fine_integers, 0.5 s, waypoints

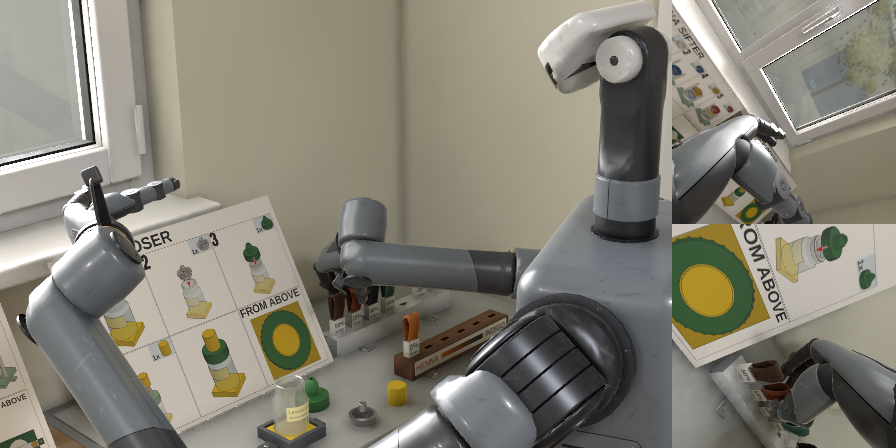R 588 -506 95, -15 -51 -85, 95 -30 1, 26, tips 17 25 124, 25 68 125, 6 69 124, -13 40 66. L 627 45 438, -4 -99 12, -97 7 25, 96, tips 17 13 122, 29 -106 124, 6 -107 125, -18 -107 121. Camera -140 1105 839, 40 -86 -33, -91 -41 -3
58831,-50626,9510,22096,16165,-6247,2640,1713,2533,12360,2540,6788,12516,560,6860,12448,-1311,4019,6629,62703,4492,43819,11978,-9666,10349,9600,1684,1262,12196,2906,-10595,12350,560,-10687,12460,-1799,-10704,12098

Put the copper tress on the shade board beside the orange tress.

58835,-50621,9509,22092,16167,-6248,951,1719,3335,12360,2483,5761,12434,560,5887,12451,-1326,4018,6591,62708,4508,43816,11981,-9664,10353,9600,1684,1262,12196,2906,-10595,12350,560,-10686,12460,-1799,-10704,12098
